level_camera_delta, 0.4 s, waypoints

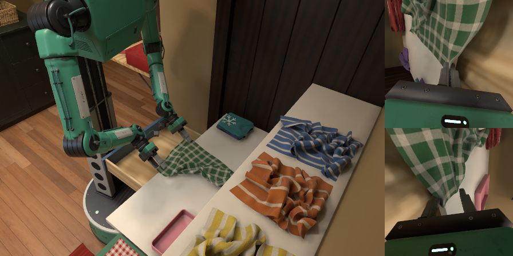R -119 1016 879, 66 54 -52, 42 -84 -34, 47. L 7 1016 1073, 63 61 -48, -47 79 39, 2. Base. Camera 1812, 2 66 75, 100 -3 0

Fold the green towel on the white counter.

R493497505500500500483 L500500500500500500498
